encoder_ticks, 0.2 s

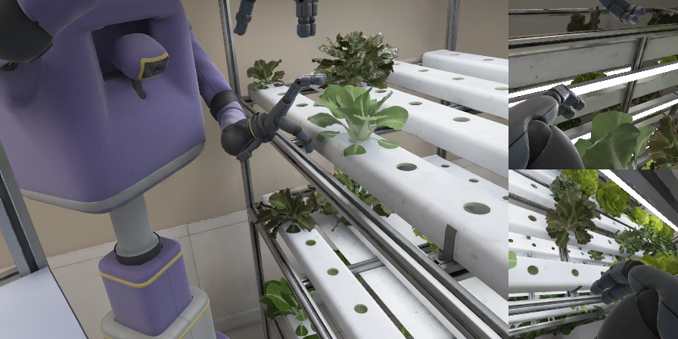R joints 93 22 -62 81 -124 100 -131, 568 -136 1515, -5 -4 -100, 100 -3 -5, 83, tips 17 -11 104, 26 92 107, 7 92 107. L joints 29 8 -57 86 -88 -64 99, 555 53 1325, 97 12 -20, -20 -4 -98, 83, tips 17 31 91, 26 -113 92, 7 -113 92. Torso joints 680. Camera 836 -659 1565, -48 78 -41, 87 48 -11
3101,2294,1339,2969,641,3191,562,83,17,-11,104,26,92,107,7,92,107,2374,2143,1395,3023,1048,1325,3170,83,17,31,91,26,-113,92,7,-113,92,680

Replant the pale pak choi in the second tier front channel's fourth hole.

3101,2293,1339,2969,641,3191,562,83,17,-11,104,26,92,107,7,92,107,2393,2135,1397,2981,1041,1330,3200,83,17,31,90,26,-113,92,7,-113,92,680
